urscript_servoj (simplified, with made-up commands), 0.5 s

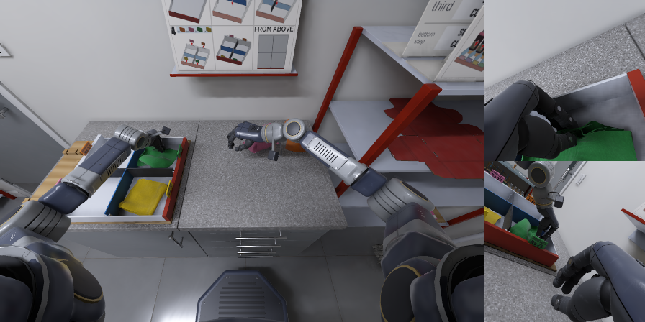R joints 33 59 -78 77 102 -40 -51, 562 27 137, 16 44 -88, 31 83 47, 7, tips 15 36 125, 23 58 126, 7 57 126, -10 40 66, -21 39 60. L joints 54 62 -84 66 40 -48 42, 644 362 38, 9 -6 -99, -95 -32 -7, 1, tips 14 -36 126, 24 -50 126, 6 -52 126, -10 -43 56, -22 -42 51. Torso joints 648. Base. Head 0 52. Camera 109 1 633, 61 0 -79, 0 -100 0
right: servoj([0.5790, 1.0363, -1.3680, 1.3369, 1.7852, -0.7059, -0.8901])
right: rq_move(237)
right: set_thumb([0.015, 0.036, 0.125])
right: set_index([0.023, 0.058, 0.126])
right: set_middle([0.007, 0.057, 0.126])
right: set_ring([-0.010, 0.040, 0.066])
right: set_little([-0.021, 0.039, 0.060])
left: servoj([0.9369, 1.0854, -1.4628, 1.1567, 0.6970, -0.8328, 0.7378])
left: rq_move(254)
left: set_thumb([0.014, -0.036, 0.126])
left: set_index([0.024, -0.050, 0.126])
left: set_middle([0.006, -0.052, 0.126])
left: set_ring([-0.010, -0.043, 0.056])
left: set_little([-0.022, -0.042, 0.051])
set_torso([0.648])
set_base([0.000, 0.000, 0.0000])
set_head([-0.0004, 0.9076])

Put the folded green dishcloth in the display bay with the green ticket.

right: rq_move(238)
right: set_thumb([0.015, 0.036, 0.124])
right: set_middle([0.007, 0.056, 0.125])
left: servoj([0.9670, 1.0742, -1.4660, 1.2061, 0.6479, -0.8304, 0.7655])
left: rq_move(211)
left: set_thumb([0.015, -0.031, 0.124])
left: set_index([0.024, -0.063, 0.125])
left: set_middle([0.006, -0.063, 0.125])
left: set_ring([-0.010, -0.041, 0.064])
left: set_little([-0.021, -0.039, 0.059])
